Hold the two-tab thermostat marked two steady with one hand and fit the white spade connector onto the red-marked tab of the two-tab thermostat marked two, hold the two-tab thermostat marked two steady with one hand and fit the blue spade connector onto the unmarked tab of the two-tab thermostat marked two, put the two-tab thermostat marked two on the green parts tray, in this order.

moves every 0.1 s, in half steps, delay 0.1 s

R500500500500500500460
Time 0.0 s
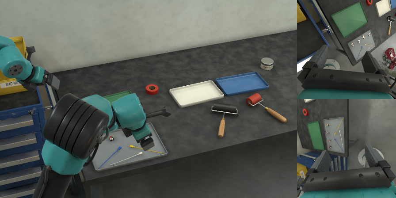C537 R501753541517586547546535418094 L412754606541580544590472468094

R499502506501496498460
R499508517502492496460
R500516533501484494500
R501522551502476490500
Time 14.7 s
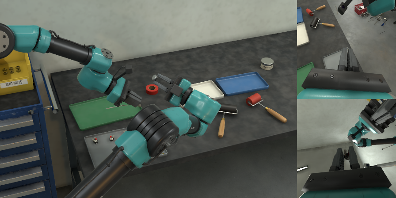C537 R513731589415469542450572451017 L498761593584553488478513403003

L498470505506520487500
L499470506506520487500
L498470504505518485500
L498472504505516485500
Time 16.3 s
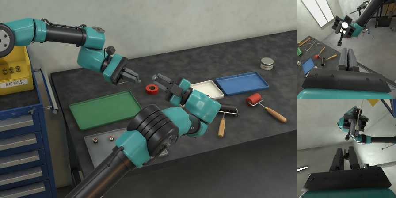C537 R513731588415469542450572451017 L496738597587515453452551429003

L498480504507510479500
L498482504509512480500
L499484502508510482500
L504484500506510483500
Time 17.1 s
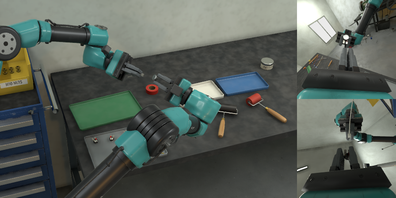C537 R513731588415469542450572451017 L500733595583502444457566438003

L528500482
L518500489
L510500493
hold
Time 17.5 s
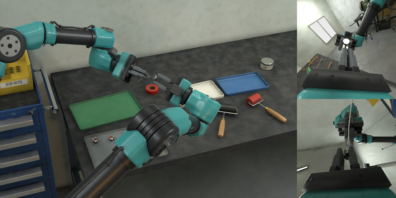C537 R513731589415469542450572451017 L505733592583502444457566438003

L500500500
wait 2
L503500499503496503500
L506500496506492507500
L510500492507488510500
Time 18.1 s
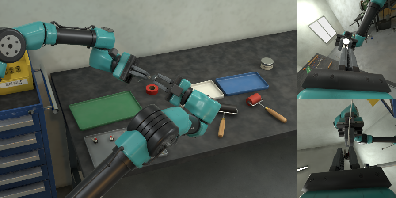C537 R513731588415469542450572451017 L506733591585505447457566439003

L510502492508488512500
L508500493505492509500
L504500495503496503500
hold
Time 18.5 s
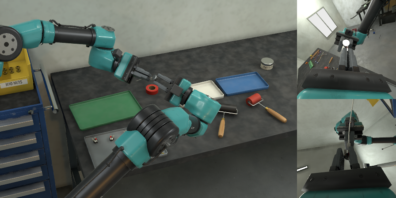C537 R513731589415469542450572451017 L507733590587512452457566438003

hold
L500500500
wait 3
L501500498501500498500
L502498496
L502498495
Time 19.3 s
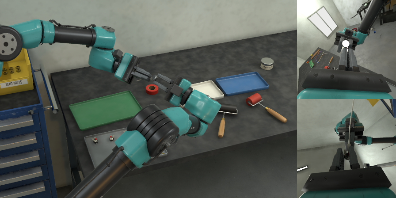C537 R513731588415469542450572451017 L508733589587512453458567439003

L504498495
L505496494
L507496490
L507494490
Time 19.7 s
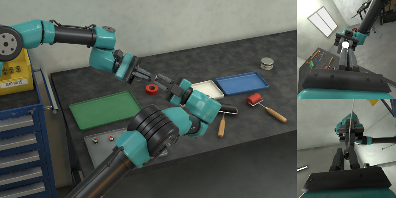C537 R514731588415469542450572451017 L508732589588512453458567439003

L509494489
L510492487
L512492483497502497500
L512492483495502496500
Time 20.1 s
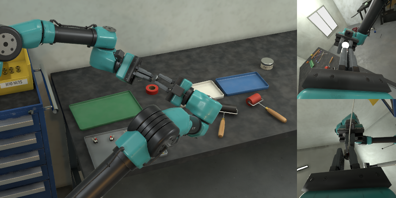C537 R514730588415468542450572451017 L509732588588512454458567438003

L513492482494502495500
L513490482494500495500
L513490482492500494500
L512490483490500493500
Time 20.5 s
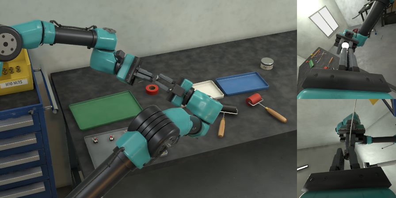C537 R515730587415468541450572451017 L510732587589510455460565435003

L512490483490500493500
hold
hold
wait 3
L511490485499504497500
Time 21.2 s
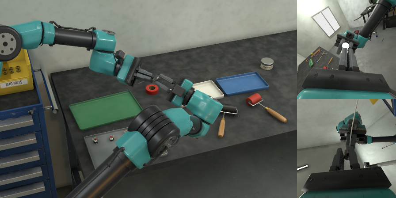C537 R515730587415468541450571451017 L510732587590507457462563432003

L512490483503502499500
L512490483504500500500
L512488483504500502500
hold
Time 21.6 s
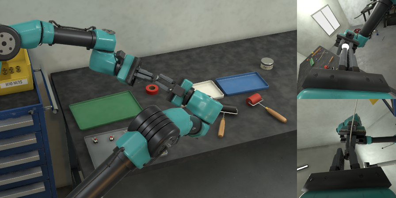C537 R515730587415468541449571452017 L510731586590511459461564433003

hold
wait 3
L506494492
L502498495
L497500501
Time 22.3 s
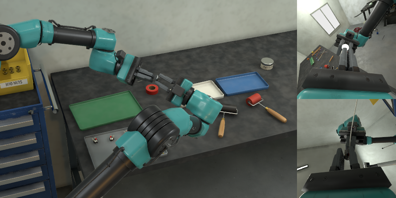C537 R514731588415468542450572452017 L510731586590511458461564433003

L493502506
L492504507
L493504506
L496502505
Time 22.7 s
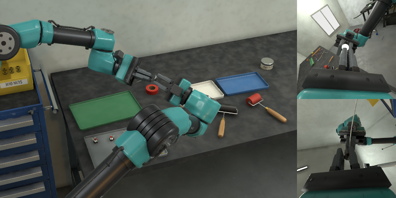C537 R513731589415469542450572451017 L508732587590510457461564434003

hold
hold
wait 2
L499500502500498500510
hold
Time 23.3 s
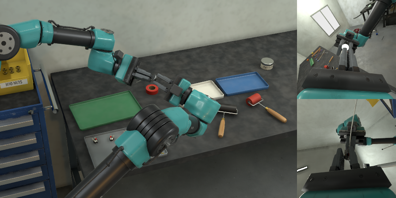C537 R513731589415469542450572451017 L508732588590509458462564433012

L500500500
hold
L496498500
L487498505
L472498514
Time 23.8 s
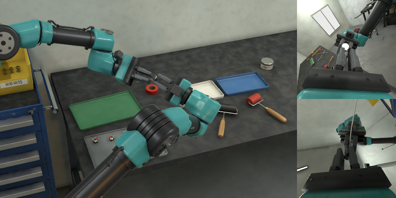C537 R513731588415469542450572451017 L507732588590509458462564433013

L461498518499500502500
L459502519498496505500
L465508515492494512527
L476518509487488518500
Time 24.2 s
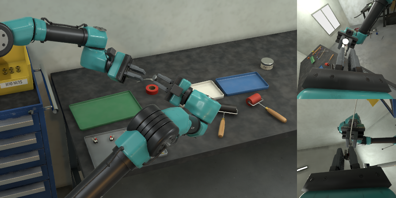C537 R513731588415469542450572451017 L500732591591512459462562431013

L487524505483484523500
L490530502482482525500
L490532502482480525500
L491532500482478525500
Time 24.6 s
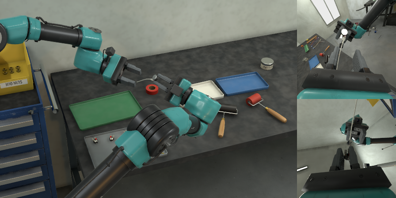C537 R513731588415469542450572451017 L496738593592524470462544419040

L491534500482478525500
L490534502483476523500
L490534502482474520500
L488536501482474520500
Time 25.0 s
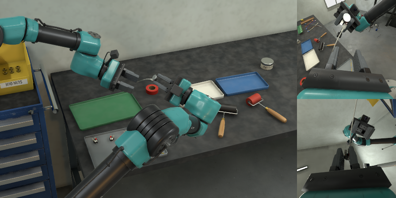C537 R513731588415469542450572451017 L494746593591537482471526408040

L488536501482474520500
L488538501485472519500
L490540502485472518500
L488542501484470515500
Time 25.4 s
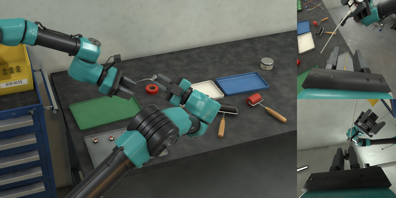C537 R513731588415469542450572451017 L492753593588547494486513402040

L488544501484468515500
L488544501485468513500
L488546501486468511500
L486548502489468510500
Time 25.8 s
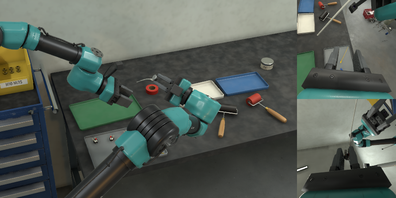C537 R513731589415469542450572451017 L489764594582557510512500401040

L486546502490468508500
L488536501493476506500
L494522499497486503500
L494518499497490503500
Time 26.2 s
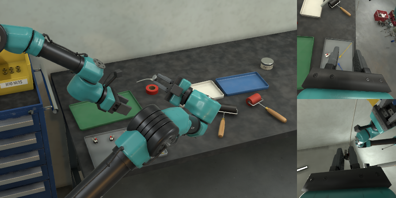C537 R513731588415469542450572451017 L487771594576562520529495405040

L491520500497490503500
L493516501497492501500
L500508500498492499500
L502508501499492497500
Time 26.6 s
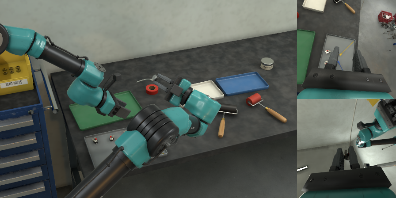C537 R513731589415469542450572451017 L485774594574563523535494407040

L498512499498492499500
L493526501496484498500
L488546501495472498500
L487558499493464497500
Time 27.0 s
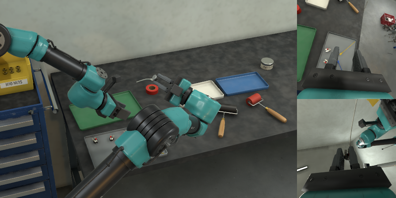C537 R513731588415469542450572451017 L485778595571564529544491411040

L482562501494462495500
L482564501496464494500
L484568502495464491500
L484570502494466489500
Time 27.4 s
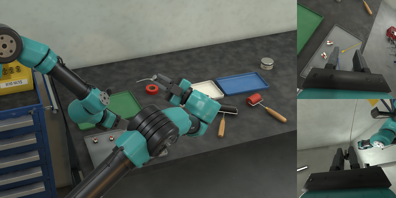C537 R513731588415469542450572451017 L481794595563562546569484429040

L484570502497468488500
L487566501499474488500
L492562499500482491500
L496546500500490496500
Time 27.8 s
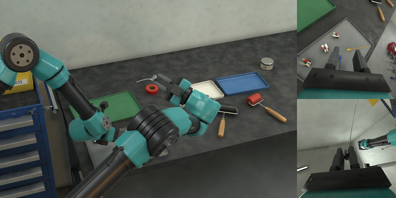C537 R513731588415469542450572451017 L478807595558559556579477443040

L497532501
L500516500500500500500
hold
L500500500
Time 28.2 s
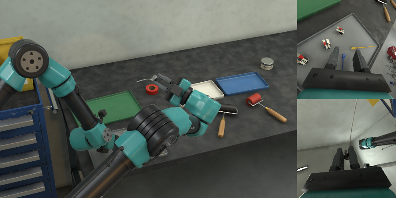C537 R513731588415469542450572451017 L478813595558558557580476445040

hold
hold
L500500500500500500470
L500502500
L498506499
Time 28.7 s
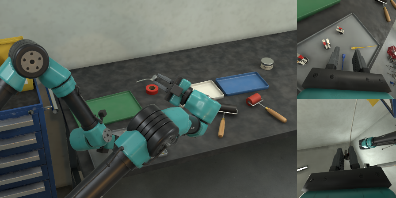C537 R513731588415469542450572451017 L478813595558558557580476445029

L498508499
L501510498
L501510498
L500508500500498500500
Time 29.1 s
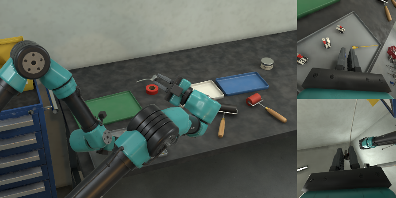C537 R513731588415469542450572451017 L478815595558558557580476445010

L498508499
L501510498
L500510500
L500506500
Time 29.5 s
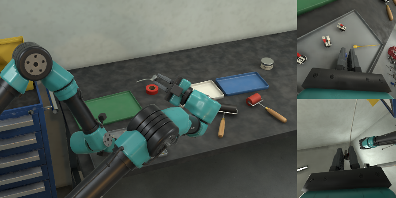C537 R513731588415469542450572451017 L477817595557558558580476445010

L500504500
L500504500
L500504500
L500500500
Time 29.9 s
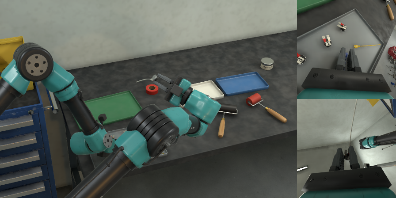C537 R513731588415469542450572451017 L477817595557558558580476445010

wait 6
L500502500
hold
L500502500500500500490
hold
